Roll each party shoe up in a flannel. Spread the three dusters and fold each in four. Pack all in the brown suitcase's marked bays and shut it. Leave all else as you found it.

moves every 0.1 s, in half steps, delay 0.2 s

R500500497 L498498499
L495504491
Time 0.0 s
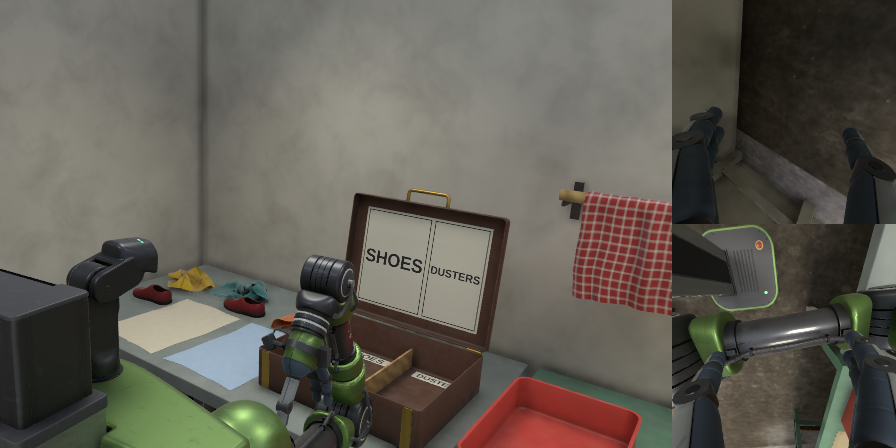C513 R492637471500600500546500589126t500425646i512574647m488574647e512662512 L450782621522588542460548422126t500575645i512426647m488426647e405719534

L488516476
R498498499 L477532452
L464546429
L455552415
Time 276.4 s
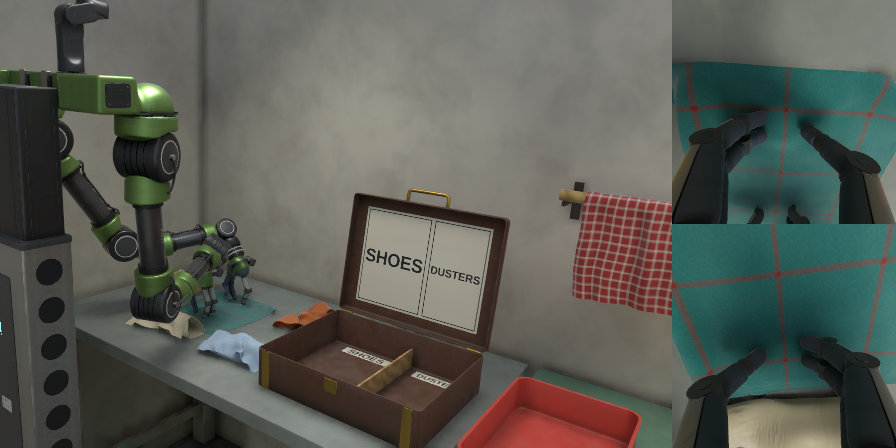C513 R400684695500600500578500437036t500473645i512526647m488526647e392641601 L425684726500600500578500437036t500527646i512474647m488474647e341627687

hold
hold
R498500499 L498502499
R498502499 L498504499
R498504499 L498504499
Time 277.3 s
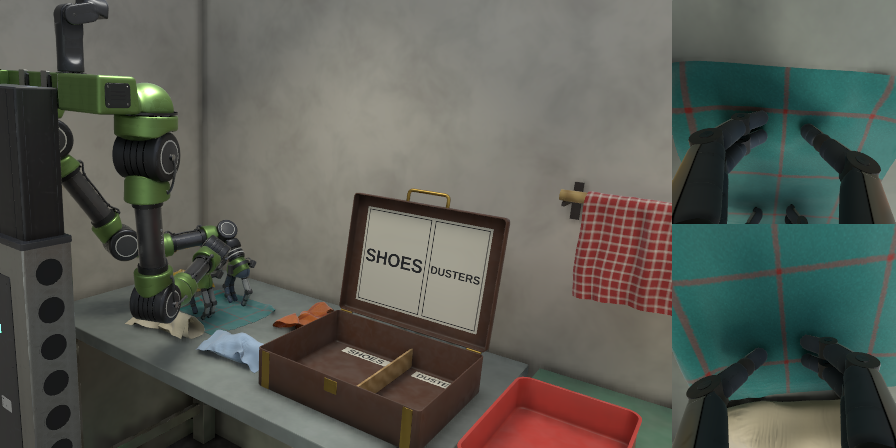C513 R400685695500600500578500437036t500473645i512526647m488526646e392641600 L425685726500600500578500437036t500527646i512474647m488474647e341627687

Li500499500
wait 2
R502504497 L501504496
R506502495 L506504495
R512502491 L512504491
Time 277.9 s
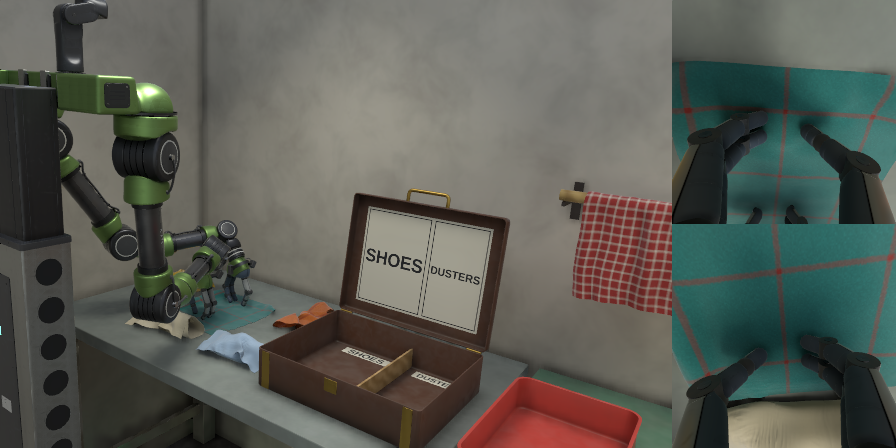C513 R400685695501600500578500437036t500473645i512526646m488526646e392641601 L425685726500600500578500437036t500527646i512474646m488474646e341627687

R516502489m500501501 L514504488
R517504491 L514502488
R517504491i500501501m500502501 L516502489t500501500
R517502491 L516502489
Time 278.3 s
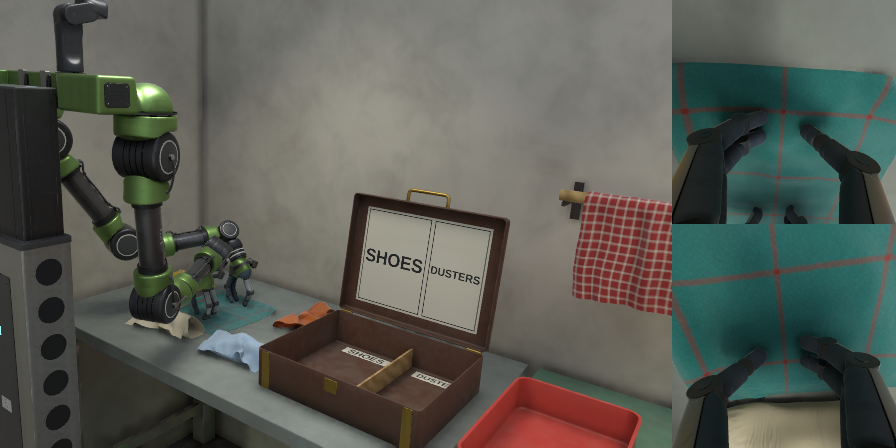C513 R402685694500600500578500438035t500473645i512525646m488524646e392641600 L427685725500600500578500437036t500527646i512474646m488474646e342627687

R517502488 L516504489
R517504488m500504501 L516504489i500500501
R517504488i500503501 L514504488
R517504491m500504501 L515504487
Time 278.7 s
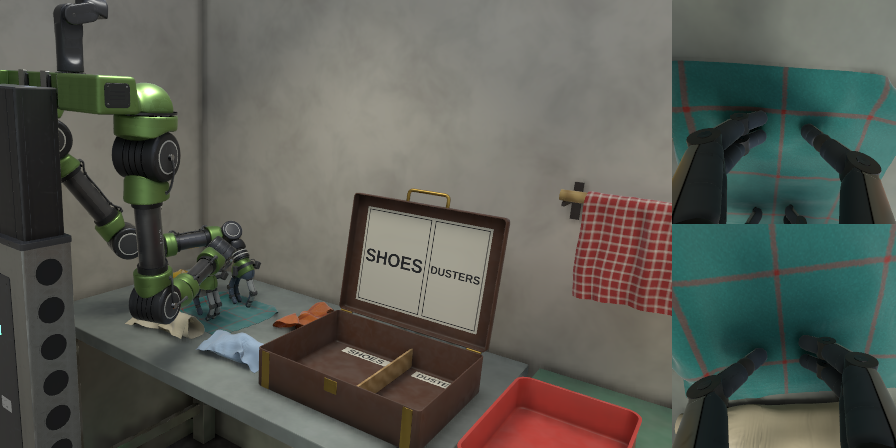C513 R405685692500600500578500438034t500473645i512524646m488524646e392641600 L430685723500600500578500437037t500527646i512474646m488473646e344626687

R517502491i500504501m500505501 L517504488m500501501
R517502491 L517504488
R517504491i500504501 L516504489i500502501
R517504491 L514504488i500502500
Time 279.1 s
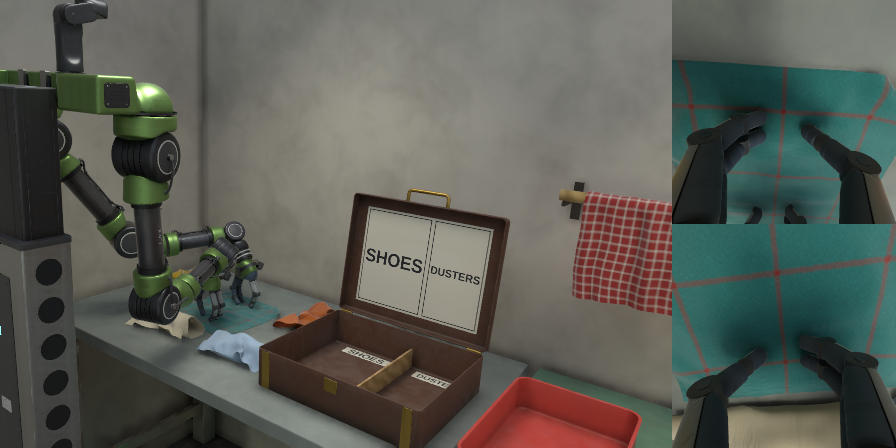C513 R407685691500600500578500438036t500473645i512525647m488526646e392641599 L433685722500600500578500437038t500528646i512473647m488473647e346625687

R517502488m500503501 L514504488m500501500
R515502491i500504501 L513504490
hold
hold
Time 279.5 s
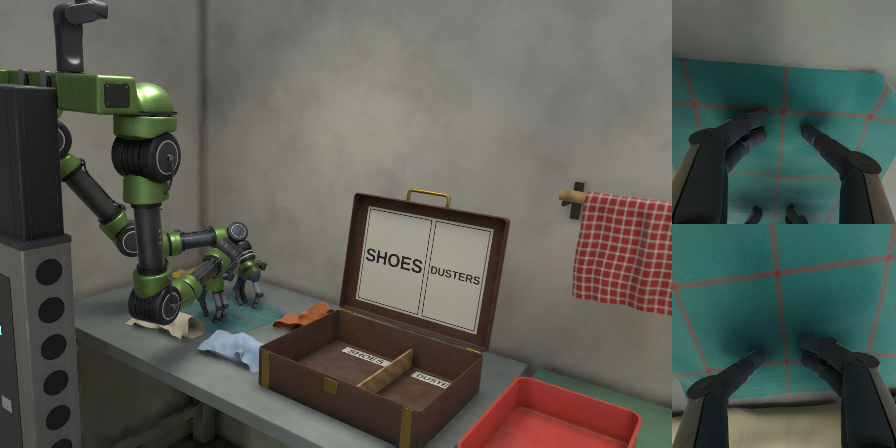C513 R410685689500600500578500437037t500473645i512526647m488527647e392641599 L435685720500600500578500437037t500528646i512474647m488474647e348623687

hold
Rm500502501
Ri500502500
R497504500 L494504501
R490502503 L489504504
R485502506i500501500m500501501 L481504508
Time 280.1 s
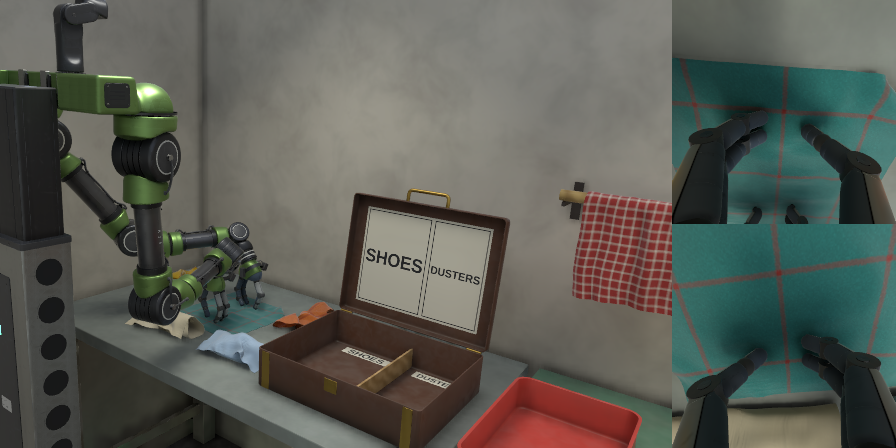C513 R411685689500600500578500438037t500473645i512527647m488527647e392641599 L436685720500600500578500437036t500528646i512474647m488474647e349623687

R480502510 L477502510i500499500m500499500
R479504511i500498500 L476504512i500498500m500498500
R479504511m500498500 L476504512i500497500m500497500
R479502511 L476504512
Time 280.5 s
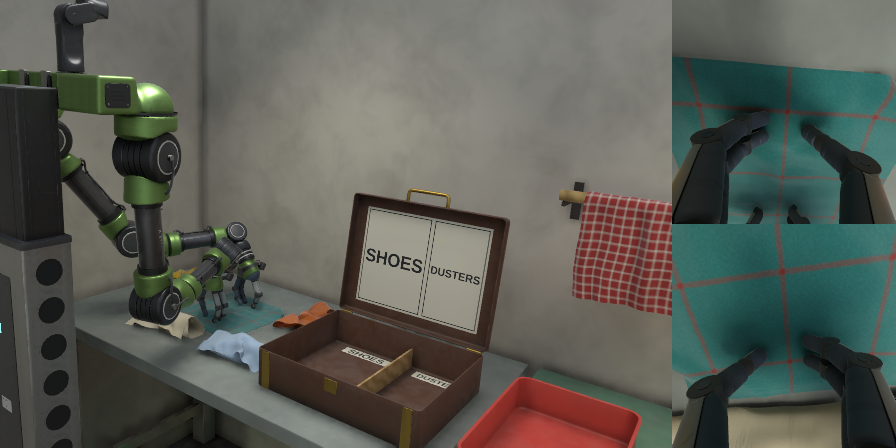C513 R409685690501600500578500438039t500473645i512528647m488529647e392641599 L434685721500600500578500437035t500528646i512476646m488476646e347624687

R479502511m500497500 L476504512t500499500i500497501m500497501
R481502511m500497500 L477504513i500497501m500497501
R480502510 L476504512
R480504510m500497500 L475504513t500499500i500497501m500497501
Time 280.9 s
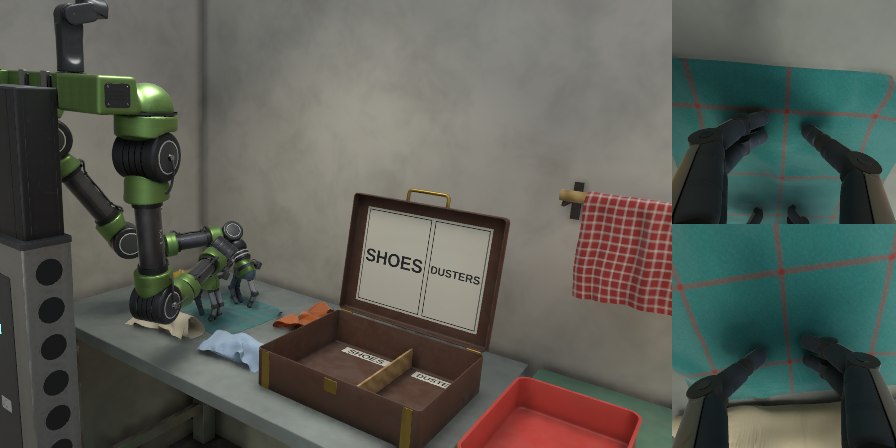C513 R405685692500600500578500438037t500473645i512527647m488528647e392641600 L430685723500600500578500437036t500528646i512475646m488475646e344625687

R479502511 L475504513
R479502511m500498500 L475504513
R479502511 L476506512i500497501
R480504510 L476506512m500496502
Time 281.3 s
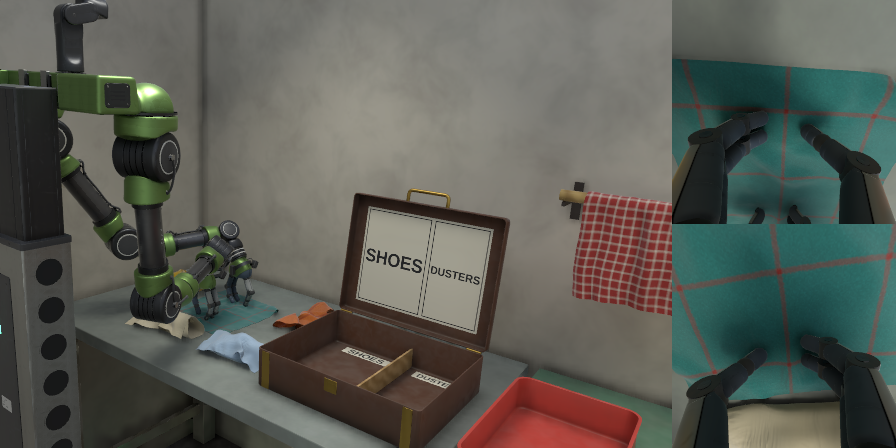C513 R402685694501600500578500438036t500473645i512526647m488526647e392641601 L427685725500600500578500437035t500527646i512475646m488475646e342626687

R480504510m500499499 L476504512i500496501
R483502509 L480504510
hold
L493506502
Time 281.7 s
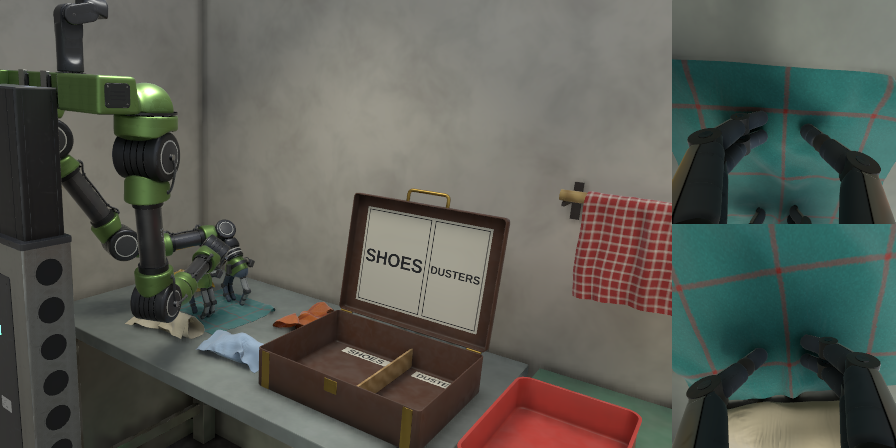C513 R399685696500600500578500438036t500473645i512526647m488525646e392641601 L423685728500600500578500437036t500527646i512474647m488475647e340627687

Ri500499500m500501500 Li500498501m500495501
L496506499
hold
R498504499m500501501
Li500499501
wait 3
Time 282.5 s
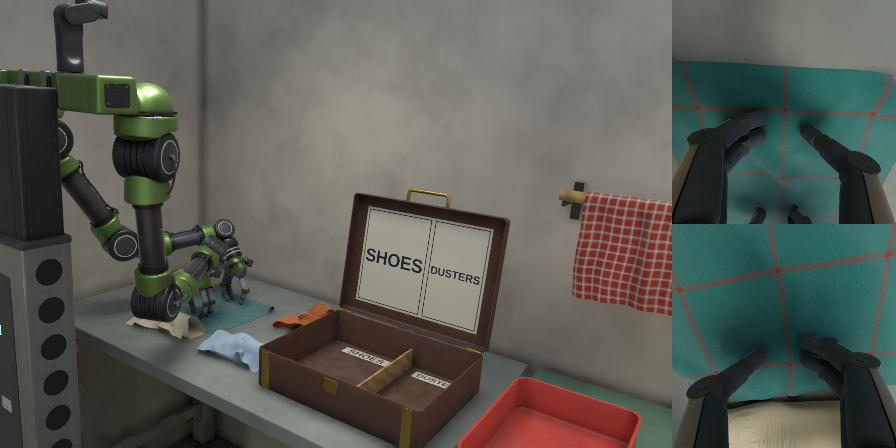C513 R398685696500600500578500438035t500473645i512526647m488525646e392641602 L422685728500600500578500437036t500527646i512474647m488473647e339628687

Rm500501500
Rm500502500
R500506500
Rm500502501 Lm500497501
R498504499 Li500498500
Rt500499501
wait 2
Rt500505500i500495500m500496500 Lt500495500i500504500m500504500
Rm500495500 Li500505500m500505500
Rt500506500i500495500 Lt500495500
Rt500505500i500495500m500495500 Lt500495500i500505500m500505500
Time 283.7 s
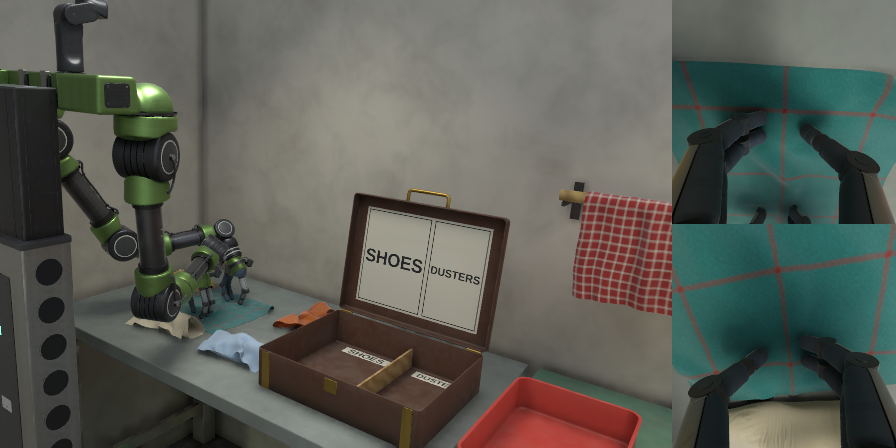C513 R398685696500600501578500438032t500475646i512524647m488525646e392641602 L422685728500600500578500437034t500525646i512474646m488474647e340628687

Rt500505500i500495500m500496500 Lt500495500i500504500m500504500
Rt500505500i500495500m500496500 Lt500495500i500504500m500504500
R500506500t500505500i500495500m500496500 Lt500494499i500504500m500504500
Rt500505500i500495500m500496500 Li500504500m500504500
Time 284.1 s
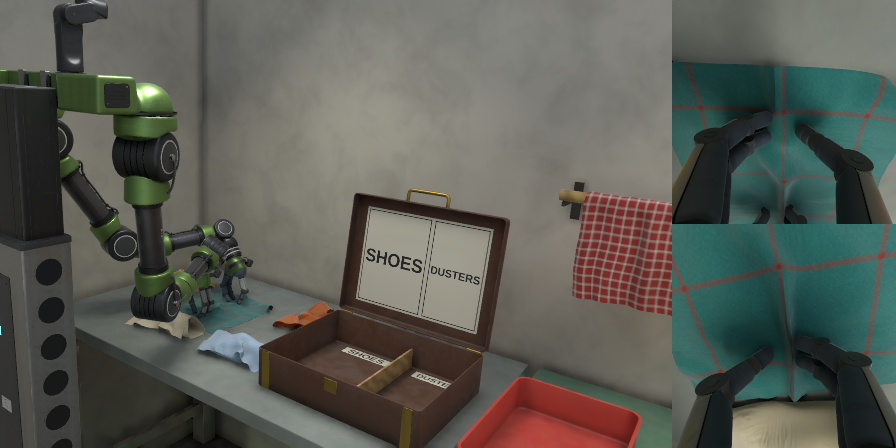C513 R398685696500600501578500438021t500481645i512519646m488519646e392641602 L422685728500600500578500437024t500521646i512480646m488480646e339628687

R500504500t500504500i500495500m500496500 L497508500t500494500i500504501m500504501
Rt500504500i500496500m500496500 Li500504500m500504500
Rt500504500i500496500m500496500 L498506499t500496501i500504501m500503501
Rt500504500i500496500m500496500 Lt500495500i500504500m500504500
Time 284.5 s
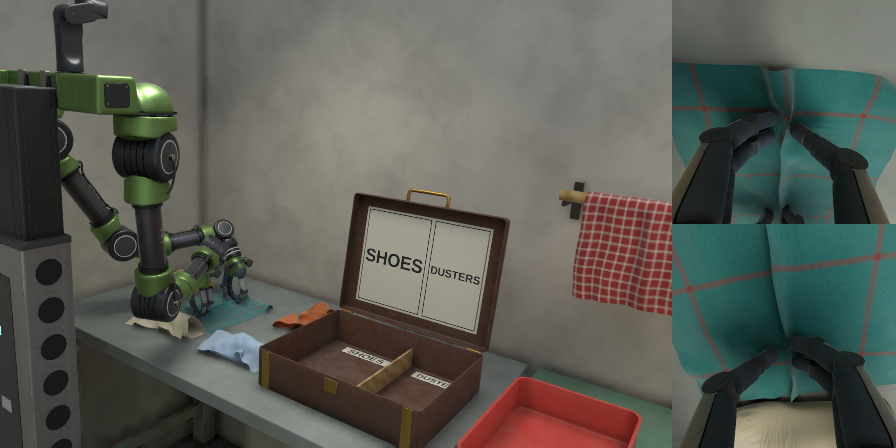C513 R398685697500600501578500438010t500487645i512513646m488515646e392640602 L422685728500600500578500437014t500515645i512484646m488484646e339628688

R501506498t500504500i500496500m500496500 Lt500495500i500504501m500504501
Rt500504500i500495500m500496500 Lt500494499i500505500m500505500
Rt500499500i500495500m500496500 L496506499t500494499i500505500m500505500
R500504497i500495500m500495500 Lt500494500i500505500m500505500
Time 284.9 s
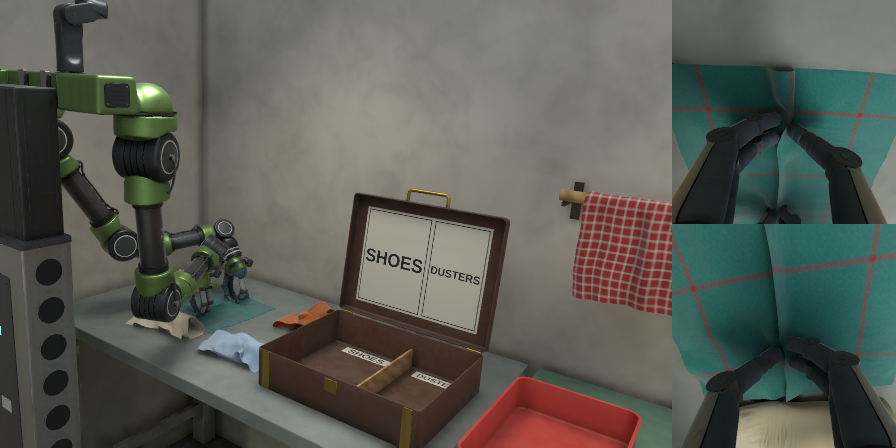C513 R398685697500600501578500438004t500489645i512510647m488511646e392640602 L422685728501600500578499437006t500511646i512489647m488489647e339628688

Ri500497500m500495500 Li500505500
Ri500500499m500495500 Lt500494500i500505500m500505500
Ri500502500m500495500 Lt500499499i500506500m500506500
Rm500495500 Li500507499m500502499
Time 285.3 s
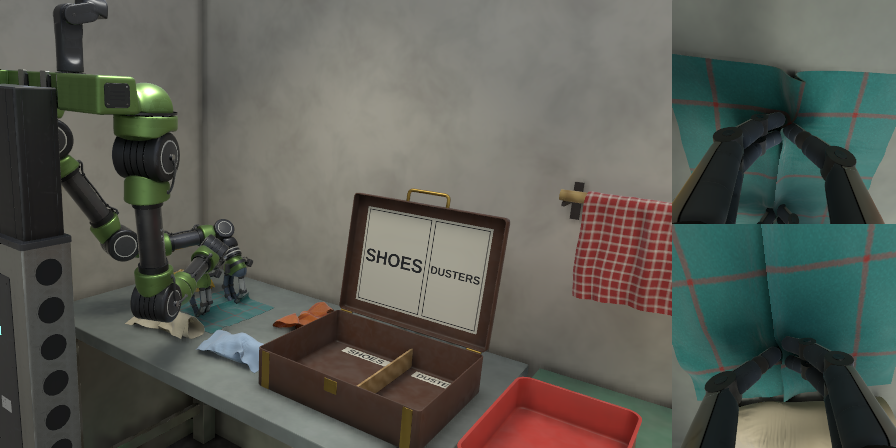C513 R398685696500600501578500438001t500488645i512506647m488507646e392641602 L422685728501600500578499437000t500508647i512493647m488491647e339628688

R499504502 Lt500493497i500504498m500505498
R500506500t500502499i500499499m500499499 Lt500487495i500506496m500507496
Rt500507497i500495498m500496498 L498506499t500482492i500509495m500511495
R500504500t500512495i500491497m500493497 Li500511495
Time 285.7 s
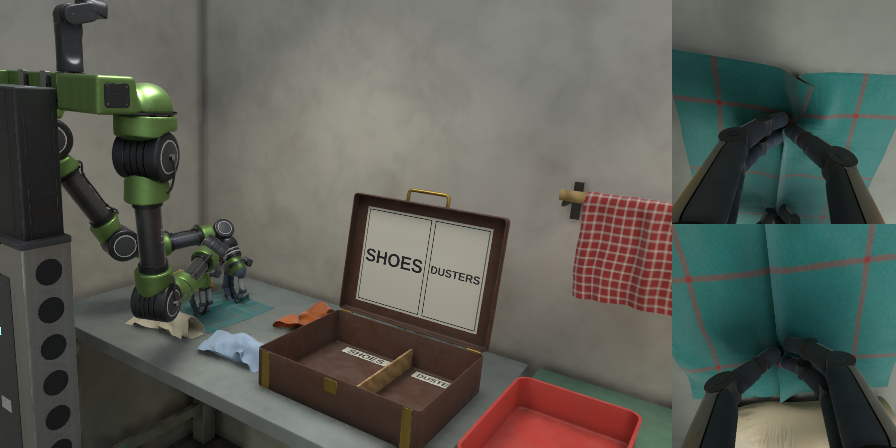C513 R398685696500600500578500438001t500487645i512508646m488503646e392641602 L422685728501600500578499437000t500509647i512495647m488492647e339628688

Rt500513494i500491496m500492496
R498504499 L496506499
Rt500512495
hold
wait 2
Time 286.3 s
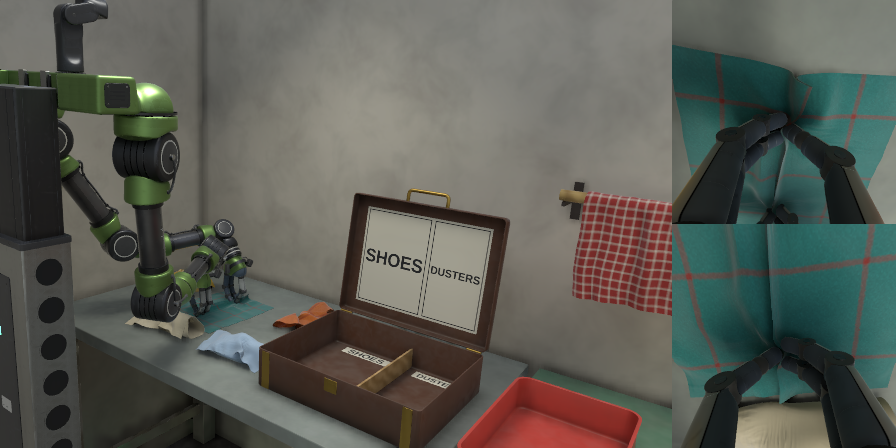C513 R398685697500600501578500437000t500489644i512505645m488503645e392641602 L422685728501600500578499437000t500507646i512495647m488494646e339628687

R498506499
hold
R498504499 L497508500
hold
L497506500
hold
hold
R498506499
hold
hold
R498504499
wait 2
R498502499 L497502500
R498492499e502488501 L497494500e500488500
R498478499e502472501 L497478500e500474500
R498460499e502458501 L498460499e500458500
R500444497500500500500i500493497e500450503 L498442499e500450500
R500436497e502448504 L500436497e502448501
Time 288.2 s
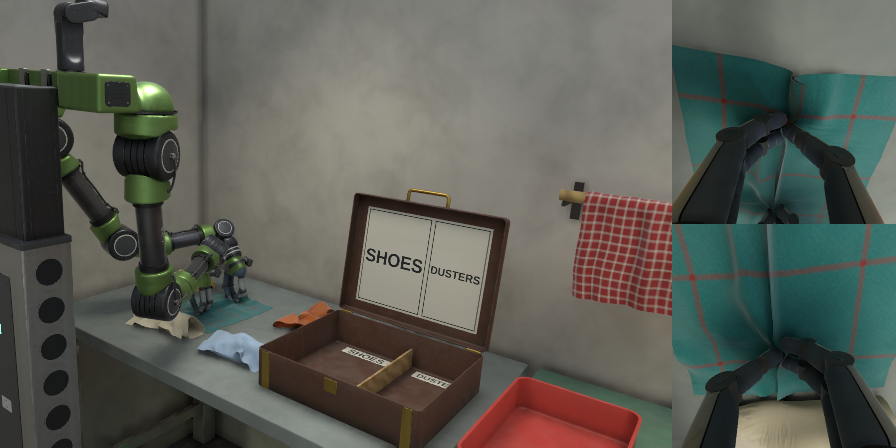C513 R398684697500600500578500437000t500491644i512505645m488504646e392639602 L422684728500600499578500437000t500506646i512494647m488494646e339626687

R500440497e502448504 L498438499e502448501
R498446499e500448503 L498446499e502448501
R498448499e500448503 L500448500e502448501
R498452499e500448503 L500452500e502448501
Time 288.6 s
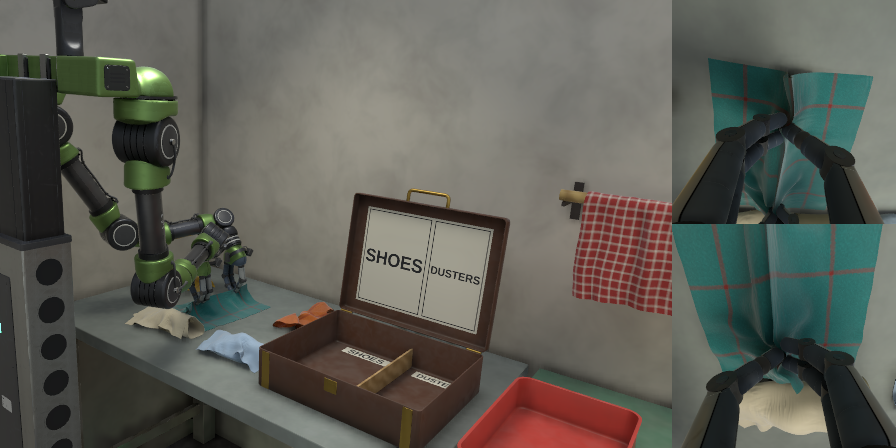C513 R398674696500600500578500437000t500491644i512505645m488504646e392630602 L422674728500600500578500437000t500506646i512494647m488494646e339618687

R498450499e500448503 L498450499e502448501
R498448499e500448503 L498448499e502448501
R498448499e500448503 L498446499e502448501
R498450499e500448503 L498450499e502448501
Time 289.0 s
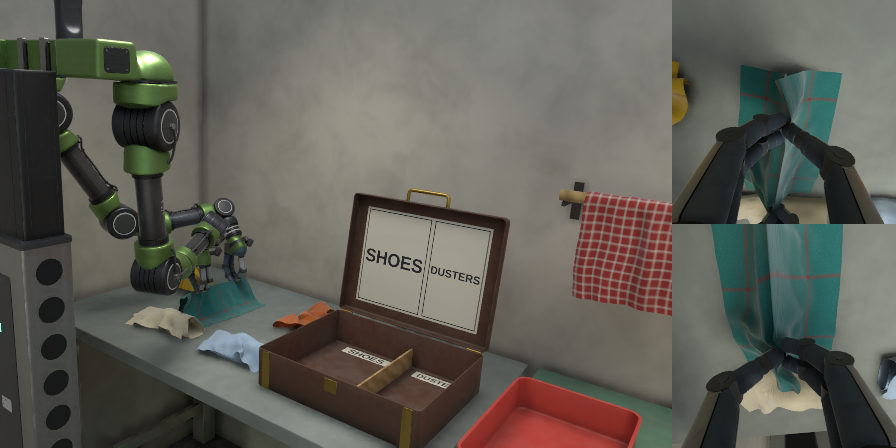C513 R398665697500600500578500437000t500491644i512505645m488504646e392622602 L422665728500600500578500437000t500506646i512494647m488494646e339609687

R498450499e500448503 L498450499e502448501
R498450499e500448503 L498450499e502448501
R498452499e502448501 L498450499e502448501
R498460499e500448500 L498458499e502446501
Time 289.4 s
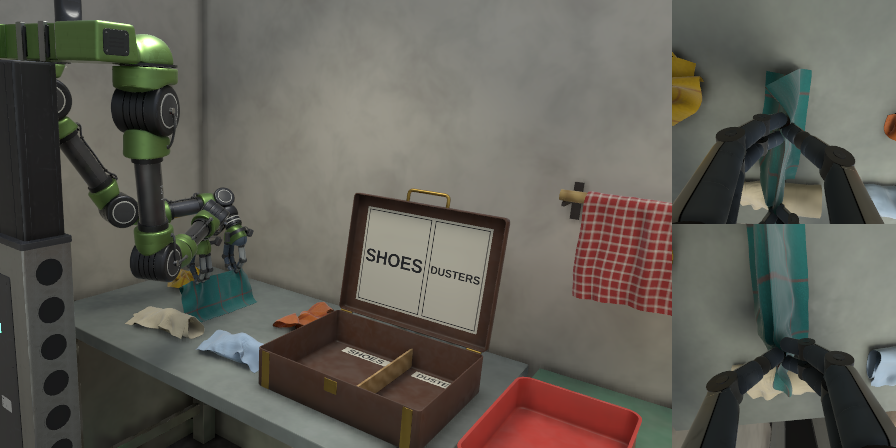C513 R398657697500600500578500437000t500491644i512505645m488504646e392613602 L422657728500600500578500437000t500506646i512494647m488494646e339600687

R498474496e500462500 L498474499e502460501
hold
hold
L500496500
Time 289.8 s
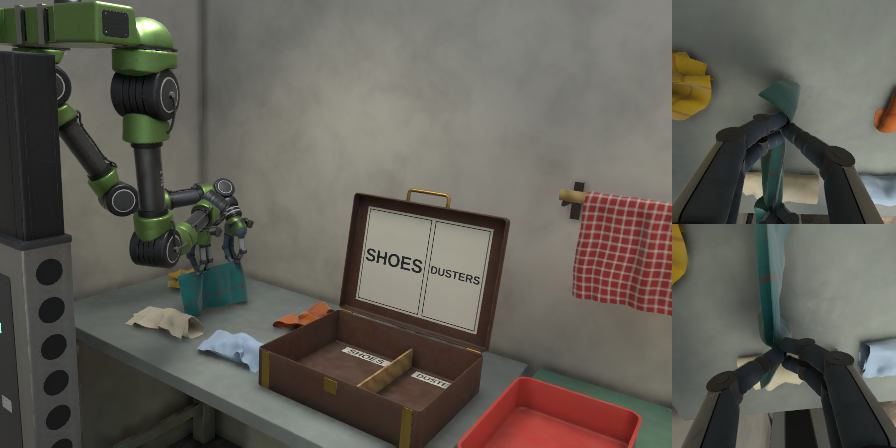C513 R398650697500600500578500437000t500491644i512504645m488504646e392604602 L422649728500600500578500437000t500506646i512494647m488494646e339592687

hold
R498496499
hold
hold
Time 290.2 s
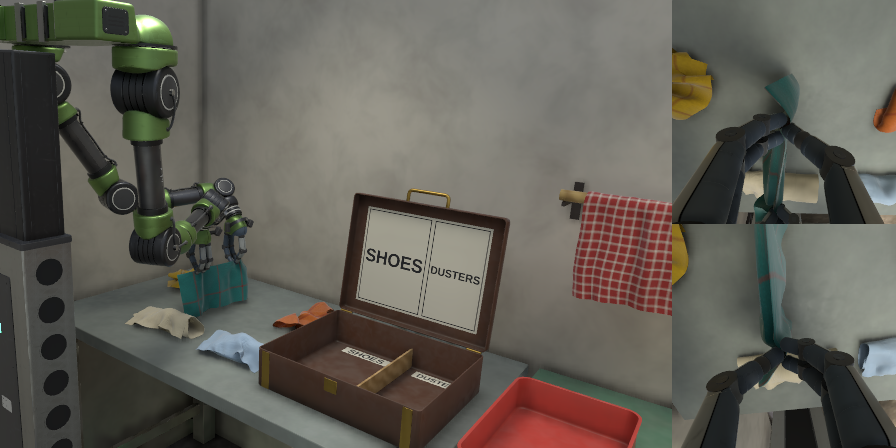C513 R398649696500600500578500437000t500491644i512504645m488504646e392604602 L422649728500600500578500437000t500506646i512494647m488494646e339591687

hold
hold
hold
hold
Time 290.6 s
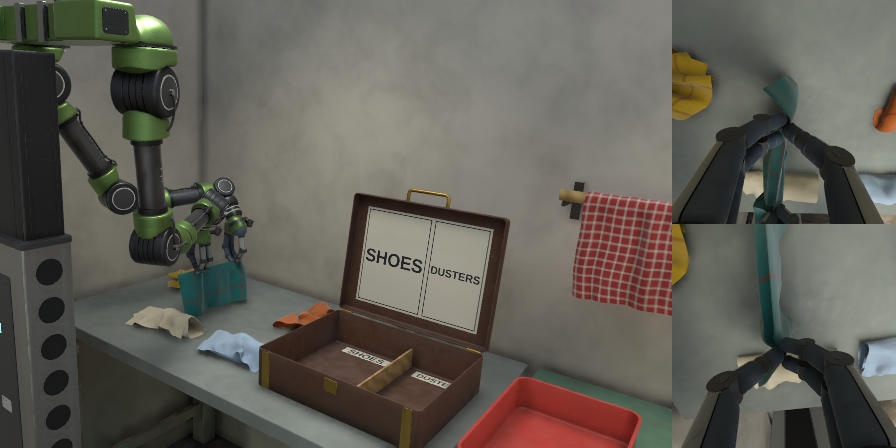C513 R398649696500600500578500437000t500491644i512505645m488504646e392604602 L422649728500600500578500437000t500506646i512494647m488494646e339591687

hold
hold
hold
hold
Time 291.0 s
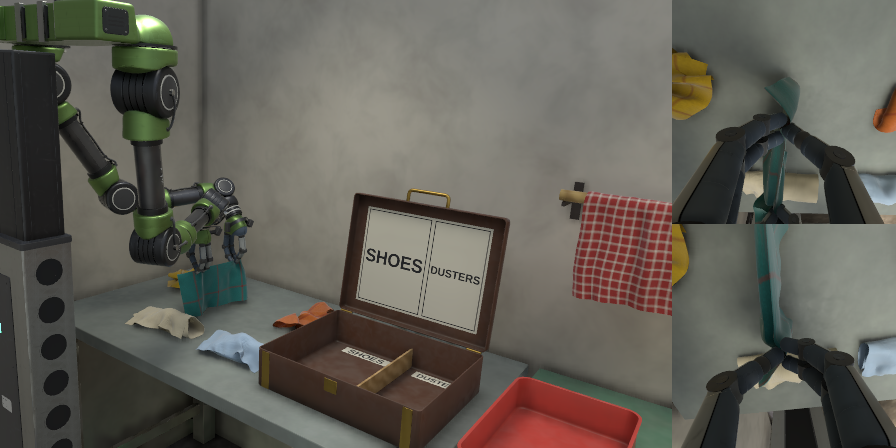C513 R398649697500600500578500437000t500491644i512504645m488504646e392604602 L422649728500600500578500437000t500506646i512494647m488494646e339591687

hold
R498500499
hold
hold
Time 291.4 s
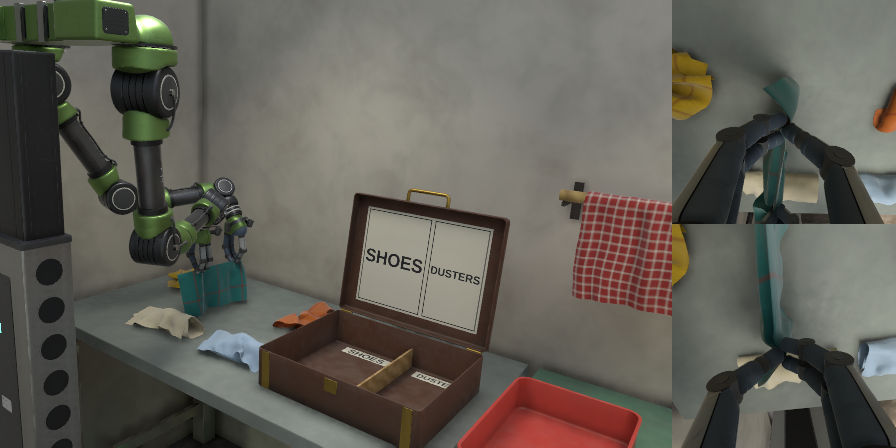C513 R398649697500600500578500437000t500491644i512504645m488504646e392604602 L422649728500600500578500437000t500506646i512494647m488494646e339591687

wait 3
R510496497496492495500 L506498502498492496500
R522496497492484491500 L514498505495482491500
R538494497490476487500 L519496512491476485500
R546496495489472484500 L519496515491472483500
R556494496489470481500 L519494517490470480500
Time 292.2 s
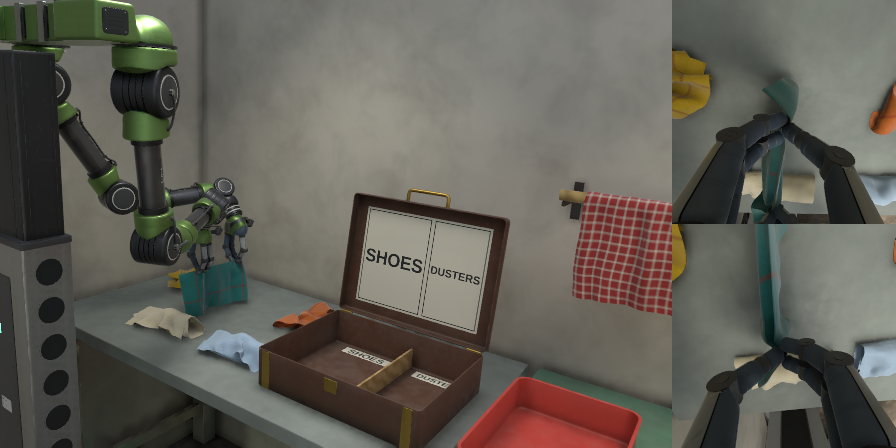C513 R400649696502600499580497441000t500491644i512505645m488504646e393603603 L423649729502600498580497440000t500506646i512494647m488494646e339591688

R560496494489466479500 L521496519489466479500
R566496496490464477500 L524496518490464477500
R569496495490464477500 L524498518490464477500
R572498498491464475500 L525498517493462477500
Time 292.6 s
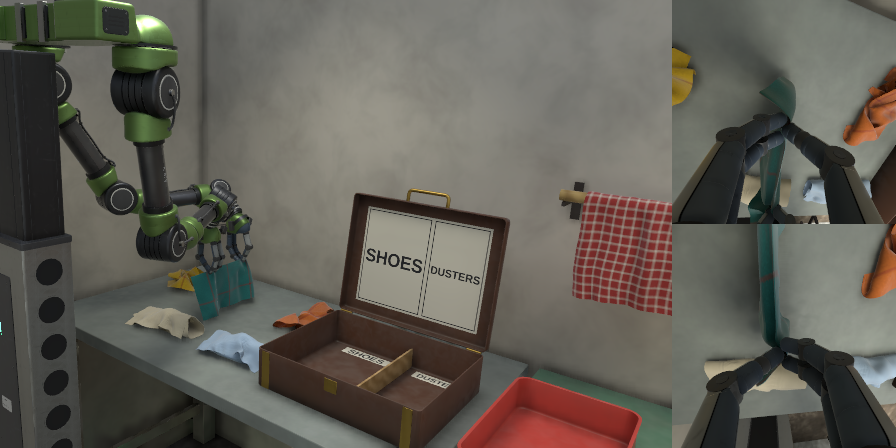C513 R409648696513599494589485456000t500491644i512505645m488504646e395603609 L427648731514599494589485456000t500506646i512494647m488494646e337592688

R574498499493462477500 L526498515496462476500
R576500500494462478500 L525498514497462478500
R574500502496464479500 L524498511499464479500
R573500503497466480500 L523498510497466480500
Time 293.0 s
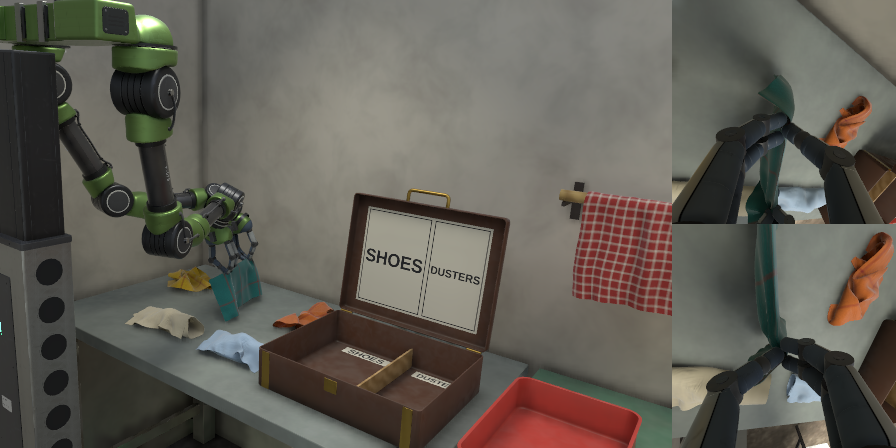C513 R422648696528596493593471478000t500491644i512504645m488504646e397602614 L432648735528596493593471478000t500506646i512494647m488493646e334593687

R570500504499468482500 L521500509499468482500
R565500505499470484500 L521500509501470483500
R559502505501472486500 L521500506501472486500
R552500505501476488500 L518502503501474488500
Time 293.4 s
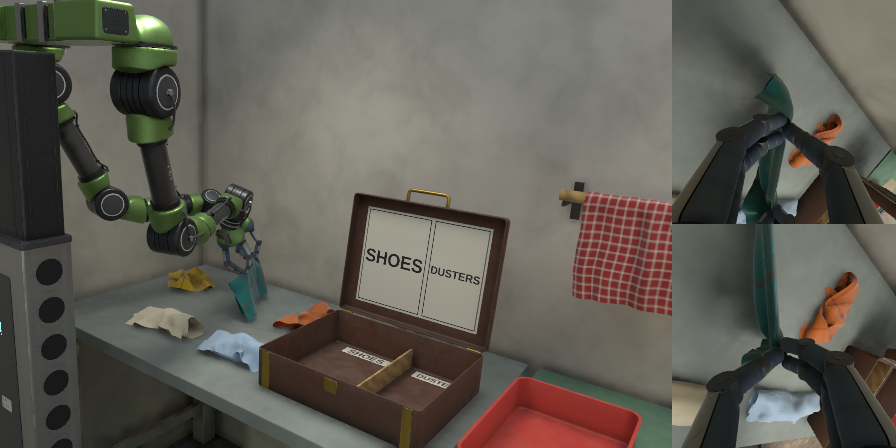C513 R436648697540592499592460498000t500491644i512504645m488504646e399601617 L437648737540591499591460498000t500506646i512494647m488493647e331595683

R542502505501480488500 L513502503503480490500
R522504502500486490500 L502504501502486491500
R498508499500494490500 L488508499502494491500
R481512495502498491500 L478512496502498491500
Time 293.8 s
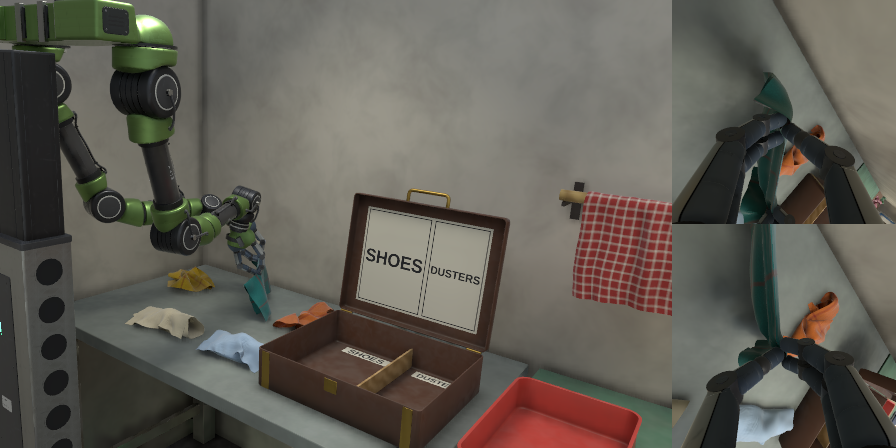C513 R445649698546589506588454511000t500491644i512504645m488504646e401600618 L440649738547588506587453511000t500506646i512494647m488493647e330597681

R472516494502500491500 L472516496502500491500
R469518494502500491500 L471516495502500491500
R468520493502500491500 L469520494502500491500
R468522493502500491500 L466520494503500492500t500485493
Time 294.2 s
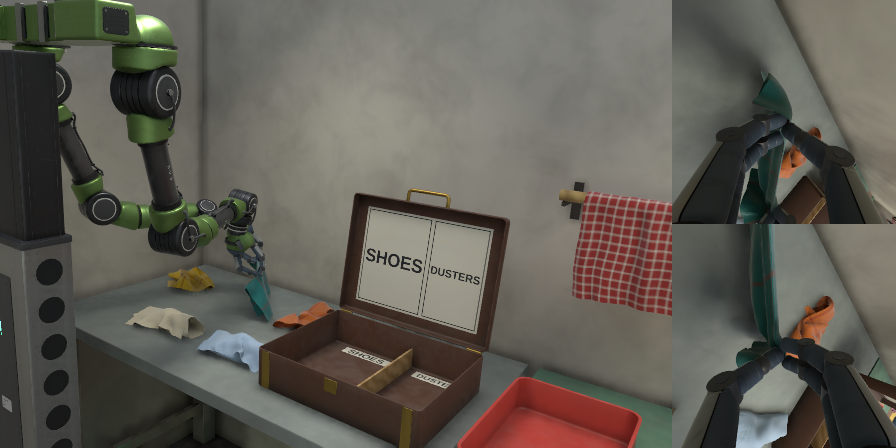C513 R444650698550586508585449514000t500491644i512504645m488504646e399601616 L438651738551586508585448513000t500506646i512494647m488493647e327598679

R465524493 L465522493502500494500
R462524491501502496500 L464524495501500496500
R459524491 L462524493
R459526491502502501500 L462526493499500502500
